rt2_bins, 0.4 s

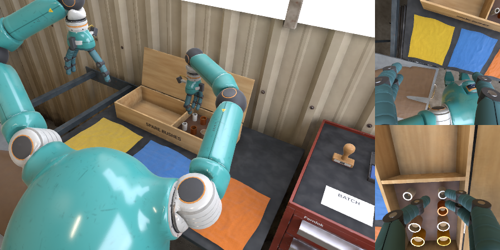R 632 -33 121, 0 0 -100, 98 -20 0, 26, tips 0 -22 146, 12 21 146, -12 21 147. L 364 248 359, 0 0 -100, -1 -100 0, 126, tips 0 74 146, 12 -72 147, -12 -72 147. Base. Camera -280 -339 789, 74 27 -62, 36 -93 2

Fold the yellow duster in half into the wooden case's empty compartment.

0 107 149 130 128 128 128 155 128 125 128 128 132 128 128 132 128 136 145 104 128 128 91 63 128 120 128 128 138 128 128 138 128 128 128 128
